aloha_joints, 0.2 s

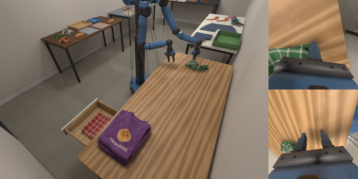R joints -17 -13 120 -4 -93 -73, 395 -135 912, 26 0 -97, -97 0 -26, 48. L joints 0 29 51 0 -80 -39, 589 217 814, -1 0 -100, 62 78 0, 0. Torso joints 767. Base. Camera 813 -1556 1798, -41 60 -68, 84 54 -4
[0.002, 0.500, 0.890, -0.002, -1.400, -0.676, 0.00, -0.304, -0.226, 2.096, -0.077, -1.618, -1.275, 0.51, 0.767, 0.000, 0.000, 0.000]

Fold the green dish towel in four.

[0.002, 0.499, 0.901, -0.002, -1.419, -0.676, 0.16, -0.305, -0.225, 2.096, -0.077, -1.619, -1.275, 0.51, 0.767, 0.000, 0.000, 0.000]
